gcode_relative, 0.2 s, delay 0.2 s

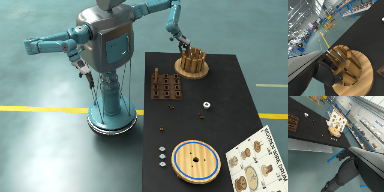R 358 -419 1103, 0 0 -100, 100 0 0, 96, tips 15 -12 123, 21 106 124, 4 106 125. L 460 359 1000, 0 0 -100, -73 -69 0, 3, tips 15 -33 124, 16 -58 125, 7 -45 63. Base. Camera 1451 -1032 2157, -51 51 -69, 69 72 2

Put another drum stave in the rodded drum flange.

T2 G91 G1 X-0.1 Y0.3 Z-3.3 A0.0 B0.0 C0.0 S0.0
